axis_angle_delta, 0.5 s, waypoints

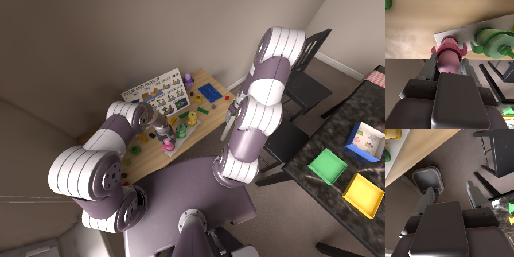R 333 -387 248, 0 0 -100, 0 -100 0, 80. L 375 17 142, -1 0 -100, 17 -99 0, 61. Base. Camera 3 -22 937, 44 -15 -89, -32 -95 0

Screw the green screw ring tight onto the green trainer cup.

right position: 0.0 0.0 0.0
left position: 0.2 0.8 4.5; rotation: 0.01 -0.01 1.00 1.5
base: 0.0 0.0 0.0
